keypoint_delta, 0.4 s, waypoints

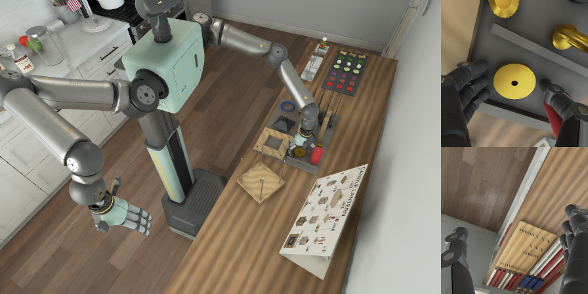R -338 765 295, 1 100 0, 100 -1 1, 126, tips 0 -75 145, 23 74 147, 0 74 147, -23 74 147. L 356 1162 833, 0 100 0, 99 0 -15, 68, tips 0 44 145, 23 -42 147, 0 -42 147, -23 -42 147. Base. Camera 1188, -5 80 60, 100 6 0

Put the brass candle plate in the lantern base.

R500500500r500500500 L500501500471501505530501496t500488500i500516500m500512500r500516500 B500500500
